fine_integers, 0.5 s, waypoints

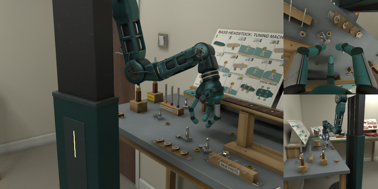R 147 -326 958, 5 21 -98, 26 94 22, 33, tips 0 -25 152, 22 13 152, -21 12 152. Base. Camera -857 -884 1362, 74 62 -26, 64 -77 0
14676,-32610,95796,4232,30771,3442,3282,0,-2467,15220,2168,1252,15233,-2115,1221,15226,0,0,0

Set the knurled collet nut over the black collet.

14853,-42139,89108,7408,29691,3601,3271,0,-2514,15199,2176,1239,15211,-2118,1234,15221,-1,0,-1
